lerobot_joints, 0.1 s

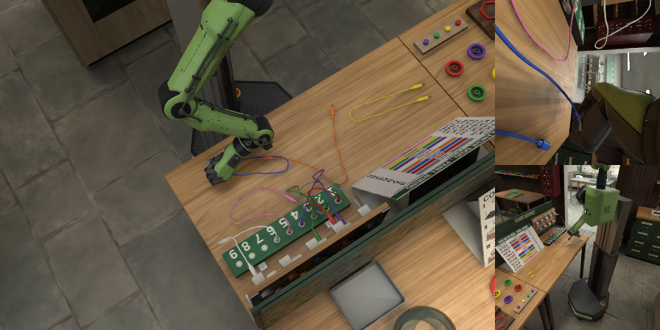R joints -45 31 99 -109 94, -67 -417 870, -78 12 -62, -18 -98 5, 1, tips 18 34 106, 19 56 108, 7 44 65, -10 42 57. Torso joints 876. Base. Camera 191 -1022 2512, -8 36 -93, 100 7 -6
{"j1.pos": -45.1, "j2.pos": 30.5, "j3.pos": 98.8, "j4.pos": -109.4, "j5.pos": 93.6, "grip.pos": 1, "thumb_x.pos": 18.3, "thumb_y.pos": 33.6, "thumb_z.pos": 106.4, "index_x.pos": 18.5, "index_y.pos": 55.8, "index_z.pos": 108.4, "middle_x.pos": 6.8, "middle_y.pos": 43.9, "middle_z.pos": 64.9, "ring_x.pos": -10.4, "ring_y.pos": 41.8, "ring_z.pos": 57.3, "t1.pos": 875.6, "forward.pos": 0.0, "left.pos": 0.0, "turn_left.pos": 0.0}

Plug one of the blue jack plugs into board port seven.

{"j1.pos": -45.2, "j2.pos": 30.4, "j3.pos": 98.8, "j4.pos": -109.3, "j5.pos": 93.8, "grip.pos": 0, "thumb_x.pos": 18.0, "thumb_y.pos": 40.5, "thumb_z.pos": 102.4, "index_x.pos": 20.5, "index_y.pos": 46.7, "index_z.pos": 102.4, "middle_x.pos": 6.8, "middle_y.pos": 43.9, "middle_z.pos": 62.8, "ring_x.pos": -10.4, "ring_y.pos": 41.7, "ring_z.pos": 57.1, "t1.pos": 875.6, "forward.pos": 0.0, "left.pos": 0.0, "turn_left.pos": -4.5}
